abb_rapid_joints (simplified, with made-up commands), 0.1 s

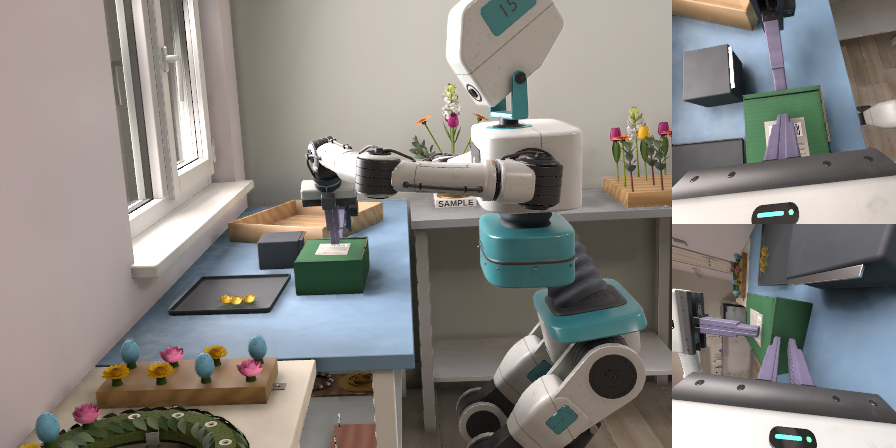R joints 54 63 -55 83 -45 76 -172, 481 -224 63, 2 88 -47, -1 -47 -88, 15. L joints 96 5 -89 74 106 -68 -24, 484 -140 95, 0 -46 -89, -100 1 0, 0. Torso joints 208. Base. Camera 311 1850 543, 8 -98 -20, -100 -7 -7
T_ROB_R: MoveAbsJ [53.6,63.1,-54.8,83.0,-44.8,75.7,-172.4], v10, fine, tool0;
T_ROB_R: g_MoveTo 14.9;
T_ROB_L: MoveAbsJ [96.2,5.2,-89.0,73.8,106.0,-68.0,-23.9], v10, fine, tool0;
T_ROB_L: g_MoveTo 0.0;
Set_torso [208.2];
Set_base [0.0,0.0,0.0];

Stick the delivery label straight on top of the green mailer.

T_ROB_R: MoveAbsJ [53.7,63.4,-54.6,82.7,-44.6,76.3,-172.7], v20, fine, tool0;
T_ROB_R: g_MoveTo 15.3;
T_ROB_L: MoveAbsJ [96.1,5.4,-88.3,74.1,106.4,-68.1,-24.2], v30, fine, tool0;
T_ROB_L: g_MoveTo 0.3;
Set_base [0.1,-0.1,0.0];
